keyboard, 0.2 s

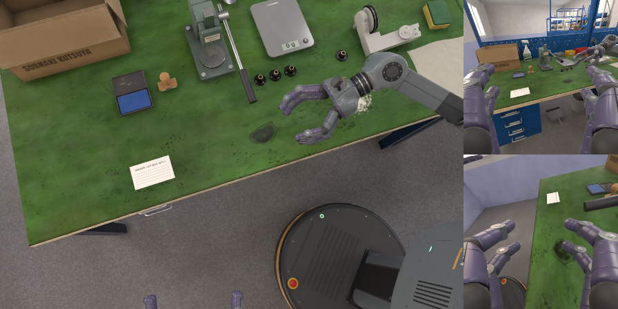R 179 838 305, -83 39 -40, -35 19 92, 82, tips 22 -52 176, 22 49 176, -22 49 176, -22 -49 176. L -71 712 -127, -4 7 100, 100 8 3, 151, tips 22 88 176, 22 -88 176, -22 -88 176, -22 88 176. Camera 998, 1 97 25, 100 -1 0

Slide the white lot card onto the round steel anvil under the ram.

R> a27 f22 s30 i3 l2 x16 thumb 0 6 0 index 0 -17 -2 middle 0 -17 -2 ring 0 17 -2
